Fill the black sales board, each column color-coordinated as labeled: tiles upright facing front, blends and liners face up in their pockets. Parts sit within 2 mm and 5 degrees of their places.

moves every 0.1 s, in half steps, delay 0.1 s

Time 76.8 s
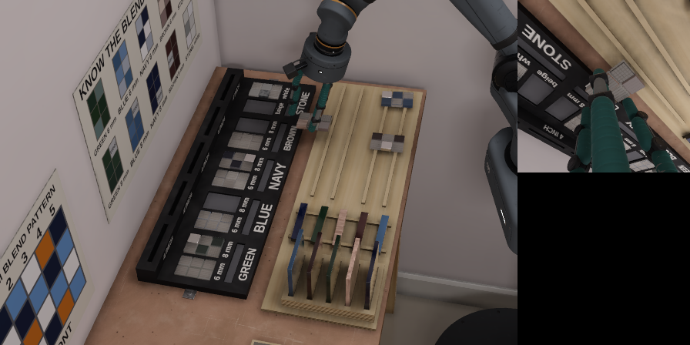C545 R510809609476597506593525474057e572702591

R427502565
R425502567
R425502565
R429504562
R441510553
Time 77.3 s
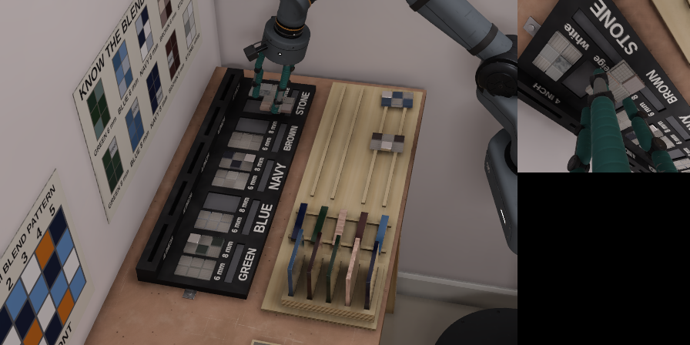C545 R488809628476597506593525474057e556714600

R455518539
R472522522
R488520510
R497510504
R502504500
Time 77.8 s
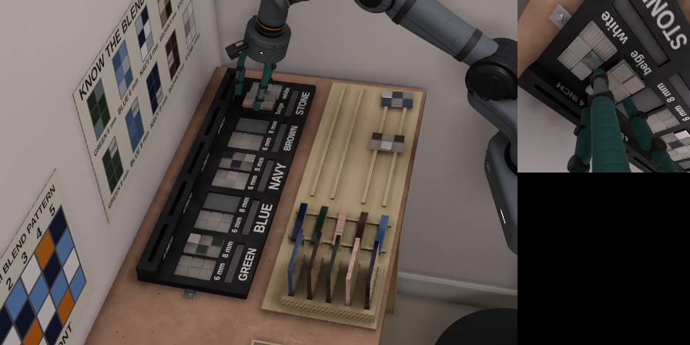C545 R479814636475597507593526474057e547724604

hold
hold
hold
R500504500506500499500
R498508500511500498500
R498508498509500497500
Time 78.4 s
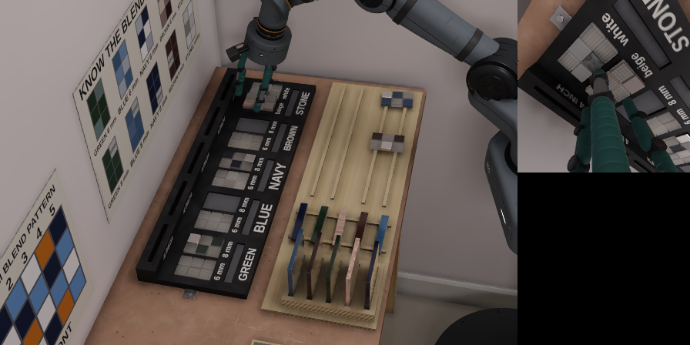C545 R479815636475596510593526475057e547724604

R498508498504500499500
R500506500
R500504502
R500504500
R500504500
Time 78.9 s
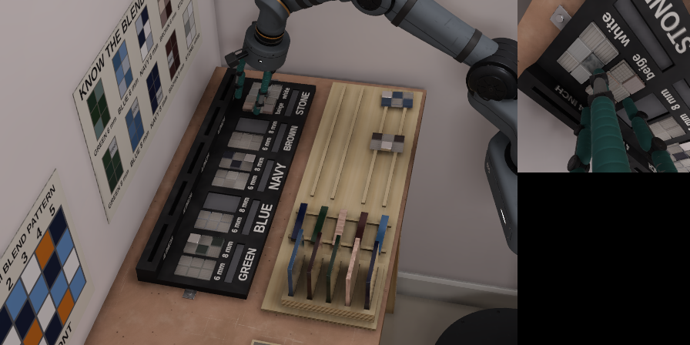C545 R479817636476596513593526476057e546725602

hold
R502500500
hold
hold
R500500500500500500510
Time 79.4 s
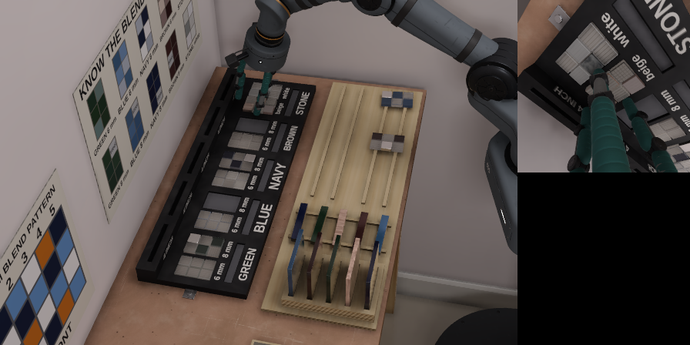C545 R479817636476596513593526476057e546725602

R500500500500500500505
hold
hold
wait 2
R500488500
R502474498
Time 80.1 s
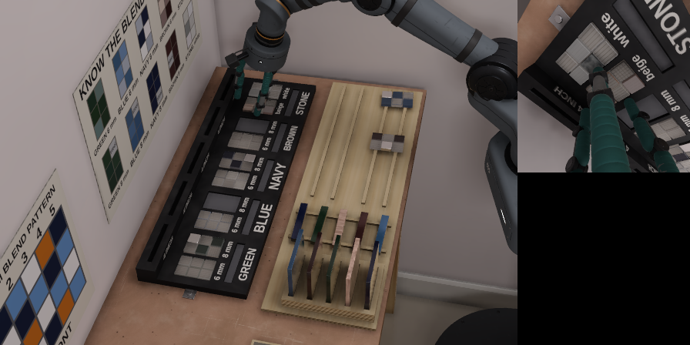C545 R479817636476596513593526476062e546725602

R515460492e523474494
R533454483500500500508e538460490
R560466469e555446484
R582486456498498500500
R591496452
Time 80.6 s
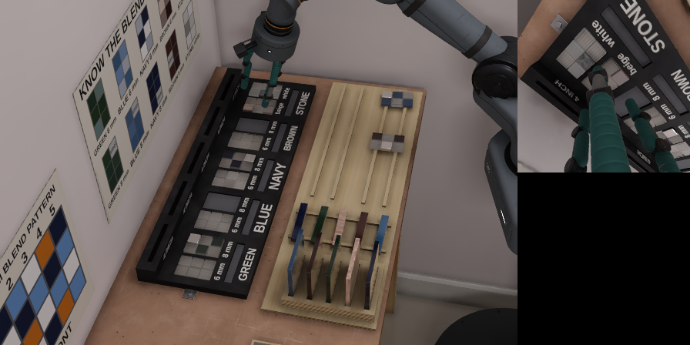C545 R486808632476596513593527476069e554715600

R591498452496500499500
R591500450494498497500
R593500450494498497500
R593500450
R591500450496498499500
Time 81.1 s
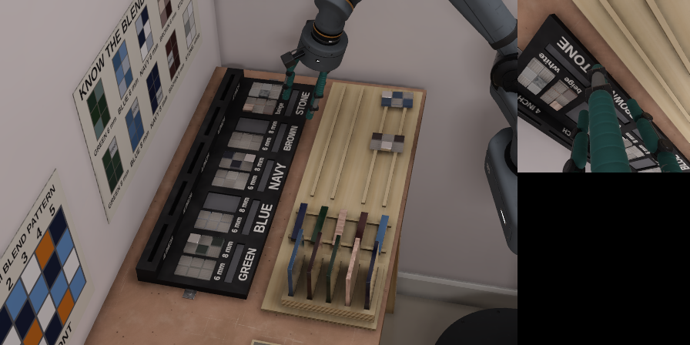C545 R511807618475596511593527477070e574702594

R591500452494498499500
R591500452
R591500452494498497500
R587500451
R575504459e557488483
